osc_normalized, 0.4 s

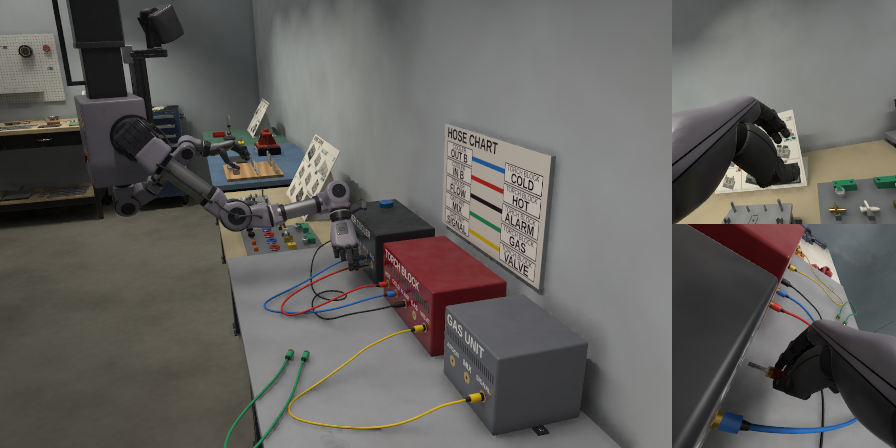R 570 -504 69, 13 2 -99, -38 -92 -7, 9, tips 14 35 125, 21 59 127, 5 59 126, -12 43 55, -28 40 51. L 492 260 259, 58 -35 -73, -80 -12 -58, 41, tips 15 -19 124, 23 -75 125, 5 -74 125, -13 -75 122, -34 -75 109. Base. Camera -182 -1861 726, 43 84 -32, 88 -47 -3

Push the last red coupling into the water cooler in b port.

[0.056, -0.015, -0.004, 0.000, 0.000, 0.000, 1.00, 0.000, -0.006, 0.000, 0.000, 0.000, 0.000, 0.000, 0.000, 0.000, 0.000, 0.000, 0.000, 0.000, 0.000, 0.000, 0.000, 0.000, 0.000, 0.000, 0.000, 0.000, 0.15, 0.000, 0.000, 0.000, 0.000, 0.000, 0.000, 0.000, 0.000, 0.000, 0.000, 0.000, 0.000, 0.000, 0.000, 0.000, 0.000, 0.000, 0.000]
